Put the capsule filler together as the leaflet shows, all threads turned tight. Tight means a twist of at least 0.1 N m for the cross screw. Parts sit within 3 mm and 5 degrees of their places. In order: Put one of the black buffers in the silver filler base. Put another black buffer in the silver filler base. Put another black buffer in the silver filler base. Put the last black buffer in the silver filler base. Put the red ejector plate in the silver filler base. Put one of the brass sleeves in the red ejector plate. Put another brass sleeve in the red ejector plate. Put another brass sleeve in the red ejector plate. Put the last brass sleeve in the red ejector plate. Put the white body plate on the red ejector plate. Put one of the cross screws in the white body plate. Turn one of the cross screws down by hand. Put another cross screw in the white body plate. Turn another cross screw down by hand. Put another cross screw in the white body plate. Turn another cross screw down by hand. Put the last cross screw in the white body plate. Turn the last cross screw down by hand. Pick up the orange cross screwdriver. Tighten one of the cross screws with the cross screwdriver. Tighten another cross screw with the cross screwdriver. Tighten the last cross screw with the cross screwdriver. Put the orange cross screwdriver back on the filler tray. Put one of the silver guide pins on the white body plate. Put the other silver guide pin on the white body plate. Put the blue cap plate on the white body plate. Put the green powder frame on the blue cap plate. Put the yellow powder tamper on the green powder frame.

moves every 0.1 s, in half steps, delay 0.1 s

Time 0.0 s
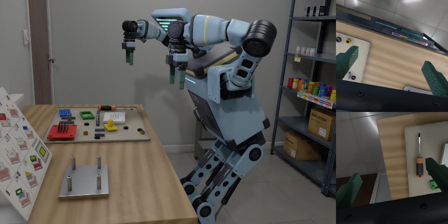C515 R446555725499600500528500404110e506517771 L513557560501600500528500404110e579505522

hold
R500494500 L500494500
R501478502e501484502 L501478502e499490494
R503458501499500503500e504466502 L503460501499500503500e500474493
R502446499e507452500 L502448499e502460496
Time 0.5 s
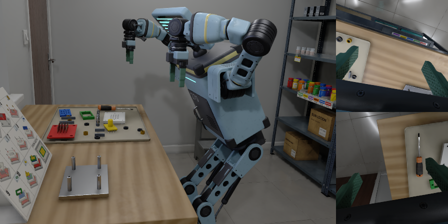C515 R446550725498600500528500404110e507514771 L513552560500600500528500404110e579503521

R502448499e505448497 L503448501e500456500
R500454500e504448495 L500452500e499454503
R498462501e503450498 L497462499e499454503
R497478499e502454499 L497478499e497456499
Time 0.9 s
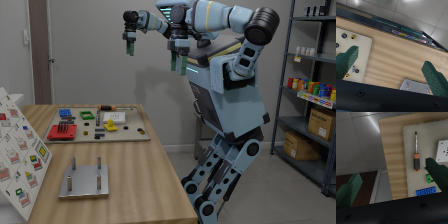C515 R446540725498600499528500404110e508503770 L513541560500600500528500404110e579493522

R497496499501500497500 L497494499501500497500e495476499
R497506499 L497504499
hold
hold
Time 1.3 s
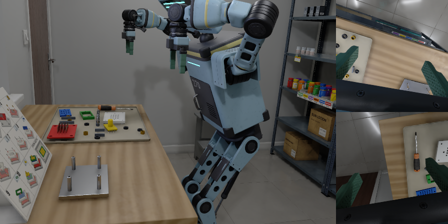C515 R446540725500600500528500404110e507499770 L512541559501600500528500404110e578490521

hold
hold
L500500500 B501503501
B503509503
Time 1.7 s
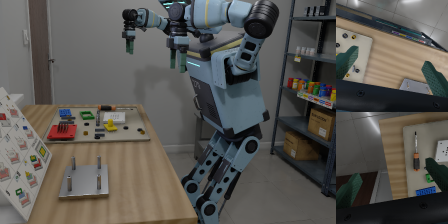C515 R446540725499600500529500404110e507499769 L513541559501600500528500404110e579490521

B504515504
B505521506
B507526508
B508530509
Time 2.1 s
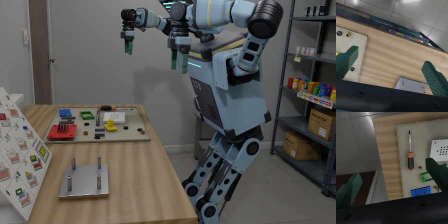C515 R445540714499600500530500405110e505499759 L515541550501600500530500405110e581490512

B509533509
B510534510
B510536511
B510536511
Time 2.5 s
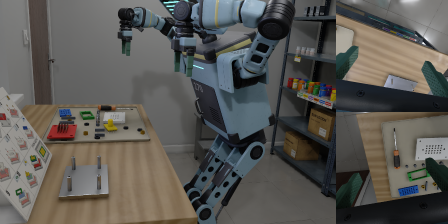C515 R443540695499600500533500406110e503499742 L518541532501600500533500406110e586490498

B509535510
B509533510
B508530509
B507526508
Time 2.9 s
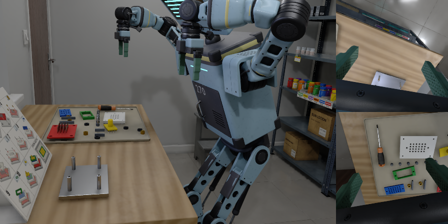C515 R443539677499600500536500407110e501499729 L521541517501600500535500406110e589490486

B506522506
B505517505
B503511503
hold
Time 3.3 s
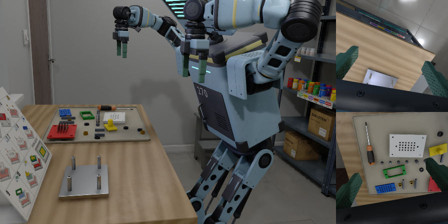C515 R442539666499600500537500407110e499499717 L524541507501600501537500407110e593490476

hold
hold
hold
hold
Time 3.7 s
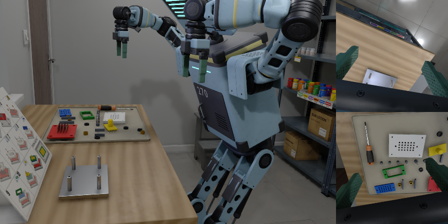C515 R442540666499600500537500407110e499499716 L524541508501600500537500407110e593490475

hold
hold
R500500504498502501500
R501500509
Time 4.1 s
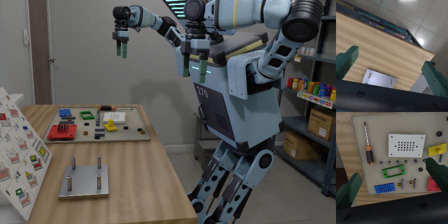C515 R442539666499600500537500407110e499499716 L524541507501600500537500407110e593490475

R501500513496504500500
R503500517496506500500
R504502521494508501500
R505504523491510501500
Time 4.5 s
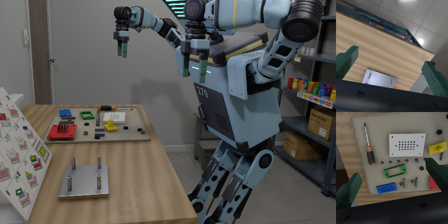C515 R443540669498600496533497406110e501503720 L524541507501600500537500407110e593490475

R504506526489510502500e516528526
R505506527489512502500e518530526
R506508525488512500500e514538527
R506512522486510499500e509548527
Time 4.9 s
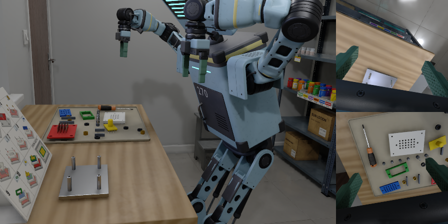C515 R444541675497599487525489404110e505511726 L524541507501600500537500407110e593490475

R505516520484510500500e509554527
R505520516483510499500e507558524
R503520510483510499500e503562520
R503522501483506499500e495570515
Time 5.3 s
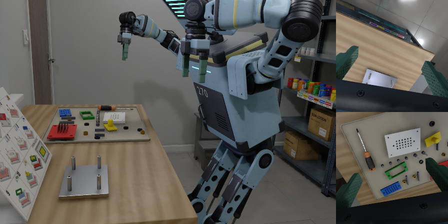C515 R445545679496597475518476405110e506523731 L524541507501600500537500407110e593490475

R501522490480504498500e489570509
R497524480480502498500e483574503
R494524471480500498500e474576495
R493526458482498497500e466574486
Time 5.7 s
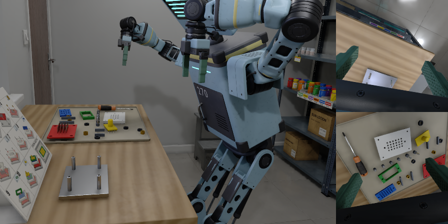C515 R445549676496593463516464408110e504535732 L524541507501600500537500407110e593490475

R490526445481494495500e457572475
R488528430484488496500e448570464
R486530412484484496500
R488534395485478495500
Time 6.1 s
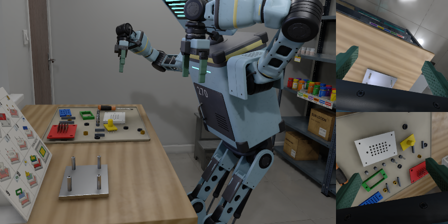C515 R442555663501587451520451415110e495551727 L524541507501600500537500407110e593490475

R491538381490474495500e429550429
R495538372493470497500e432536422
R503536367496468498500e436526417
R512536366500468500500e438516414
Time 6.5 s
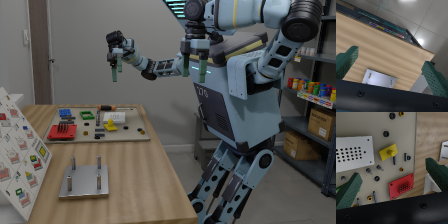C515 R441563637515583447535445424110e479562712 L524541507501600500537500407110e593490475

R522536370501466502500e444510412
R530528372503466505500e449502409
R537524377507466508500e454490409
R544524384508466509500e460484407
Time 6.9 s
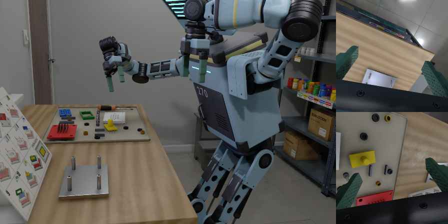C515 R447571605527586456557449435110e464563687 L524541507501600500537500407110e593490475

R547522392510468513500e465478409
R549520400511468514500e471472410
R549522412512470516500e478468413
R548520422512472516500e483464419
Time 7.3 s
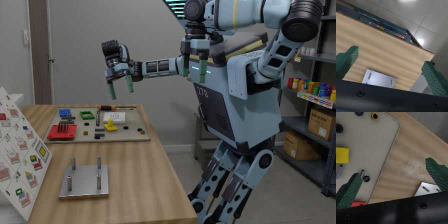C515 R457575583527592471575461447110e458558668 L524541507501600500537500407110e593490475

R547522431513474518500e488464423
R542522442513474518500e494464429
R537520449513476518500e498464436
R535518458511480519500e501464441
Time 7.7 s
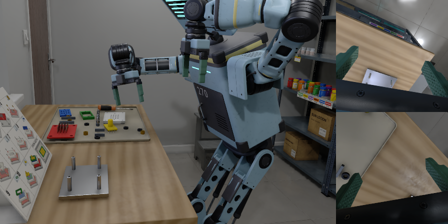C515 R465579571520597483587475458110e456552655 L524541507501600500537500407110e593490475

R530520465511482519500e503468447
R525516471510484517500e506470452
R519516477509486515500e507474458
R515512482507488512500e507476465
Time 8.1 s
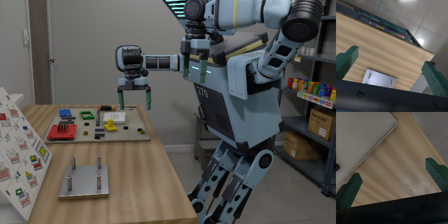C515 R471583564509599494595490469110e457545643 L524541507501600500537500407110e593490475

R512512486508490509500e506482471
R508508490505492509500e505484478
R506506494504494507500e504488484
R504504495503496505500
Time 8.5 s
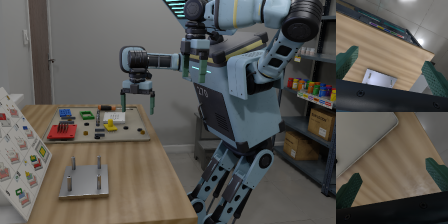C515 R474586561501600500597499476110e458540636 L524541507501600500537500407110e593490475

R502504496501498502500
hold
hold
hold
hold
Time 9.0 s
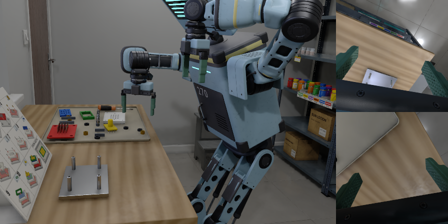C515 R474586560500600500597500477110e459540635 L524541507501600500537500407110e593490475

R489494505500502500500
R478490506500506500494
R476494507500524500500
R480502505500544500492
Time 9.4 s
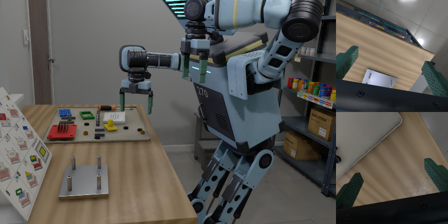C515 R471585561500600500595500469104e458539637 L524541507501600500537500407110e593490475

R480506505500556500500
R476510507500560500494
R470514509500562500500
R467516508500562500494
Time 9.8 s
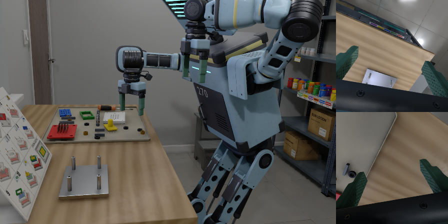C515 R465587563500600500573500432092e458540639 L524541507501600500537500407110e593490475

R467516508500560500500
R467518511501560502494
R467518511501560502500
R466518509500562500494
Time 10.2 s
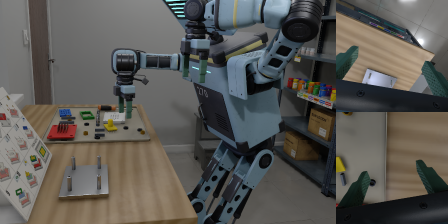C515 R459590565500600500541500409080e457542641 L524541507501600500537500407110e593490475

R466518509500562500500
R466518509500560500494
R466518509500560500500
R466518509500560500494e499502510
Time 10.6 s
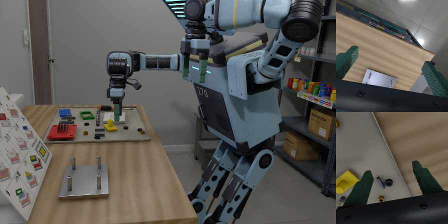C515 R451595567500600500490500400068e457544644 L524541507501600500537500407110e593490475

R466518509500560500500
R466516509501562502495
R464518510501562502500
R464518510500560500493
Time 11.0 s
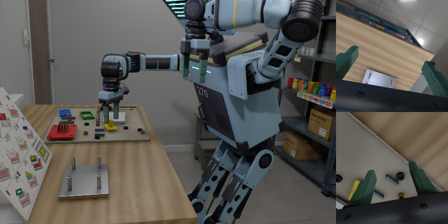C515 R444598569500600500452500412057e457545645 L524541507501600500537500407110e593490475

R467518511500560500500
R466518509500560500495
R466518509500560500500
R466518509501560502494
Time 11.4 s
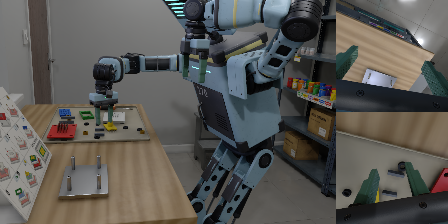C515 R437602571501600500418501442045e457547645 L524541507501600500537500407110e593490475

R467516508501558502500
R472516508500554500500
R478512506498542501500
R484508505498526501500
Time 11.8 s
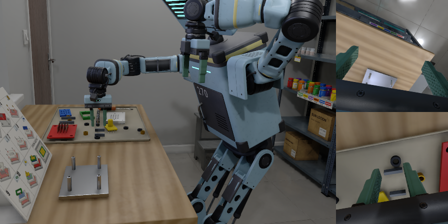C515 R430605573501600500402501480039e457549645 L524541507501600500537500407110e593490475

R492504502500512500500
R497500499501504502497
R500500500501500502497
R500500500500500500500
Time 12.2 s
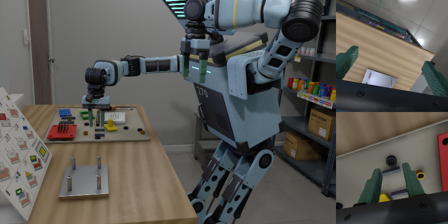C515 R429606573500600500401500489036e457549645 L524541507501600500537500407110e593490475

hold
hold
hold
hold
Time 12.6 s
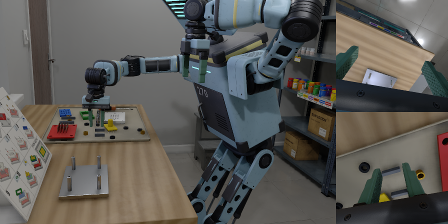C515 R429606573500600500401500489036e457550645 L524541507501600500537500407110e593490475

hold
R503486501
R511474503
R535476507
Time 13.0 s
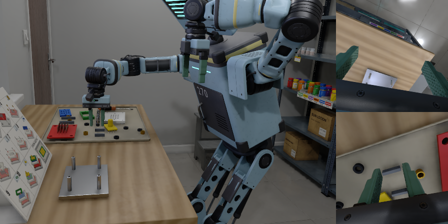C515 R430603573500600500401500489036e457548646 L524541507501600500537500407110e593490475

R561488512
R572504515
R572516515
R557518512
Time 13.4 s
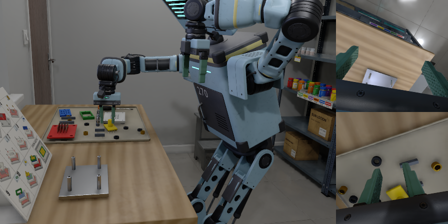C515 R444604576500600500401500489036e456549653 L524541507501600500537500407110e593490475

R537512508
R516506504
hold
R500500500
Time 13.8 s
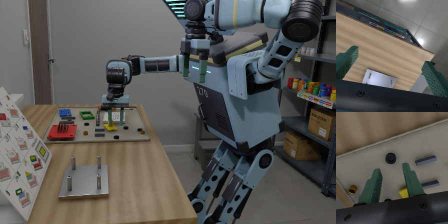C515 R448605577500600500401500489036e456550654 L524541507501600500537500407110e593490475

hold
R502506499
R503536498
R504564500
R503566501
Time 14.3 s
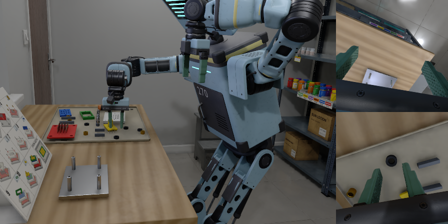C515 R449612577500600500401500489036e457554654 L524541507501600500537500407110e593490475

R500546500e502514496
R500528500e501506497
R500516500
hold
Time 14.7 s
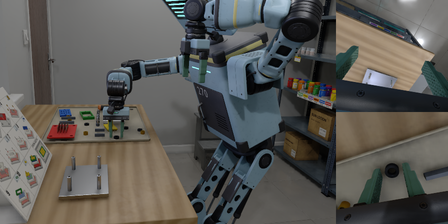C515 R449620577500600500401500489036e457557653 L524541507501600500537500407110e593490475

hold
R500500500500498500482
hold
hold
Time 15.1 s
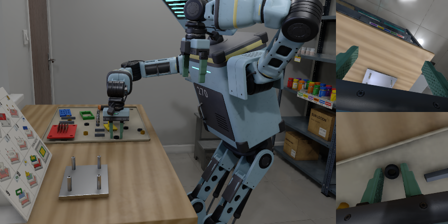C515 R449620577500600500401500488024e457557653 L524541507501600500537500407110e593490475

hold
hold
R501500502500500500493
hold
R500500500500500500504
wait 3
